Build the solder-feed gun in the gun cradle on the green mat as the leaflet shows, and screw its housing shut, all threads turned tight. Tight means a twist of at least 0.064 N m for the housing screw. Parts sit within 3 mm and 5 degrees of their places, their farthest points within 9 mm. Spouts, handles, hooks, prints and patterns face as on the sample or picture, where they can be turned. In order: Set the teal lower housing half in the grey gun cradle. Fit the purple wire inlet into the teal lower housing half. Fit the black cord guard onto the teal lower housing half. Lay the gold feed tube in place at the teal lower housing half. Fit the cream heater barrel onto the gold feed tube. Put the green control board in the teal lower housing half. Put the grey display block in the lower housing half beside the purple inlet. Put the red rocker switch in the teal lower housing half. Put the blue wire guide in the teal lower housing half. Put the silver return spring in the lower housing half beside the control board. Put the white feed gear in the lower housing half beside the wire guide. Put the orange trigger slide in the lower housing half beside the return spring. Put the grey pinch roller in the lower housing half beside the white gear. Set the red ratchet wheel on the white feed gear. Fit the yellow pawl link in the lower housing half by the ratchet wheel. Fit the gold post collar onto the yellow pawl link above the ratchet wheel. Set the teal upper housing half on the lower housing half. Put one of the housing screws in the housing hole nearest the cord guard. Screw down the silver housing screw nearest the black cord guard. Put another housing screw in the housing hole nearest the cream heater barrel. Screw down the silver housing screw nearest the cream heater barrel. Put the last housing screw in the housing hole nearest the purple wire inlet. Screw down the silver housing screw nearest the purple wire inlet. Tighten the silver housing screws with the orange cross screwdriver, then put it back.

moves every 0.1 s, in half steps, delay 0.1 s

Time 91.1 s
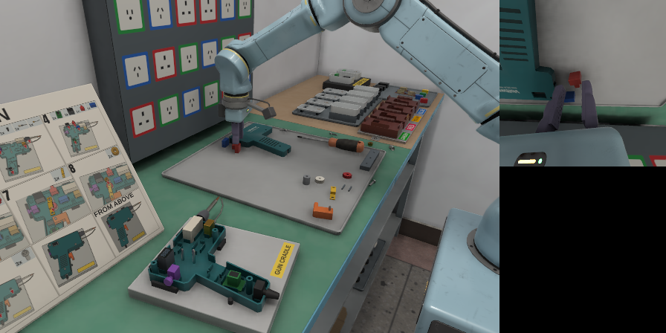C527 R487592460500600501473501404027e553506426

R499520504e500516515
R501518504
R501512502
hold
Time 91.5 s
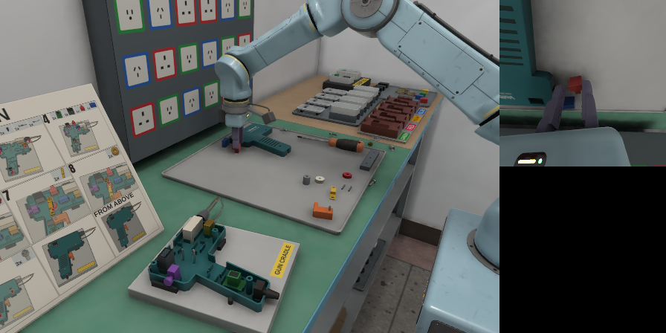C527 R487596460500600500474500403027e553509428

hold
R500498500500500500487
hold
R500500500
hold
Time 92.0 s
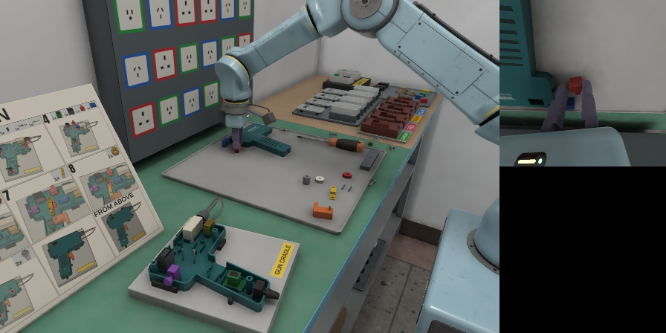C527 R488596460500600500474500403018e553509428

hold
R500500500500500500494
hold
hold
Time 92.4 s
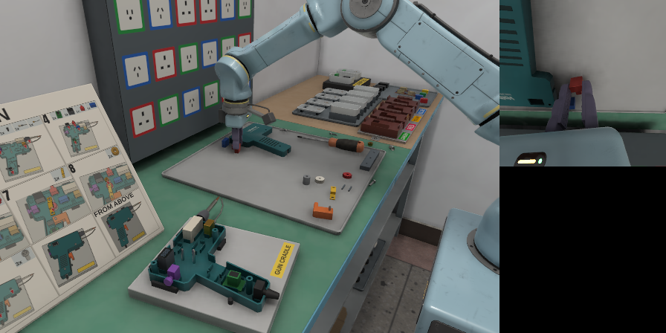C527 R488596460500600500474500403018e553509428

R500480500
R499456498
R496424482
R490412460
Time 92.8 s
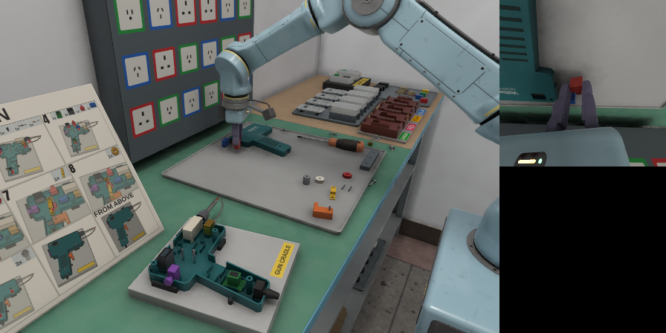C527 R487589460500600500474500403018e555504425

R484430421500502500500
R475468390
R473490375500504500500
R474496373
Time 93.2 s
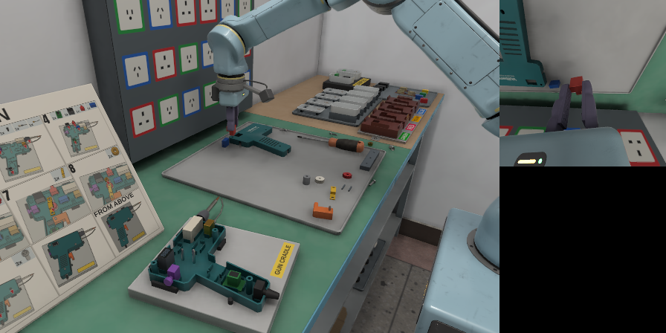C527 R483577441500600500473500404018e554495414

R472498371500502500500
R472500373500502500500
R474502373500504500500
R474500373
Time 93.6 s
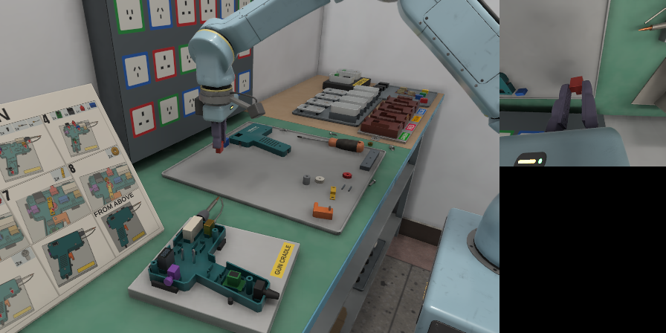C527 R477577410499600501470500405018e551491400

R473500375498502499500e479500447
R472500371498504499500e477504446
R473500375
R472500373500502500500
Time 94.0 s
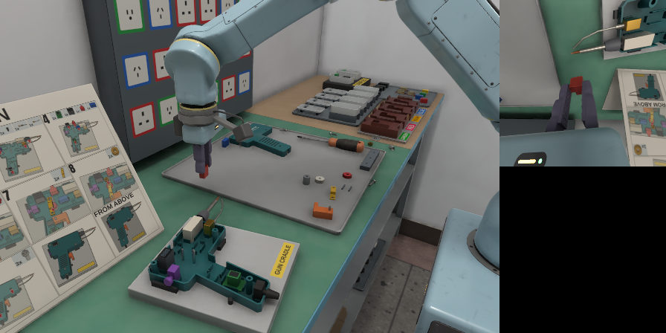C527 R472577382500600500468500405018e546491387

R472506379500502500500
R476514386
R483522417
R489524454
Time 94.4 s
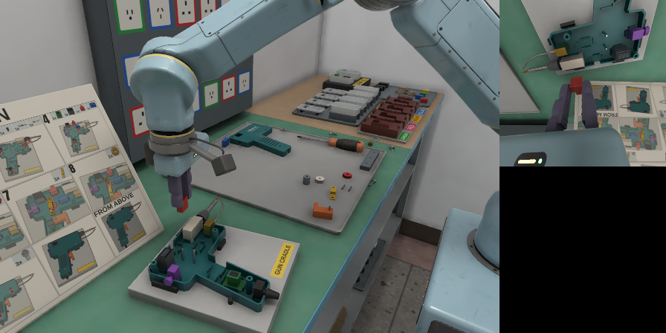C527 R467580359500600500467500406018e540495375

R494518482
R500506494
hold
hold
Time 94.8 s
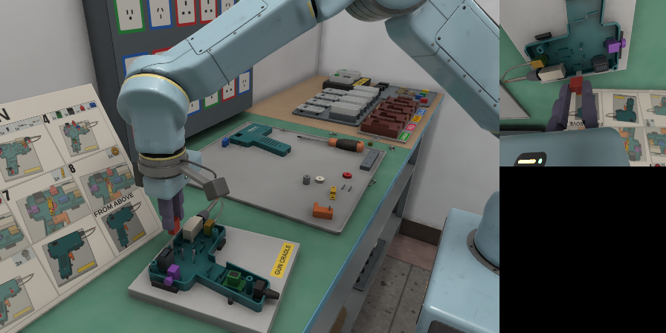C527 R467582356499600500467500406018e539496374

R500508500500502500500
R500516500
R500526500
R500530500
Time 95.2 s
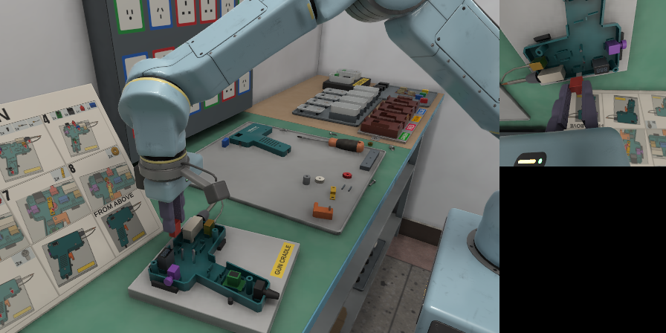C527 R466584356499600500466500406018e538498374

R500530500
R500524500
R500518500
R500514500
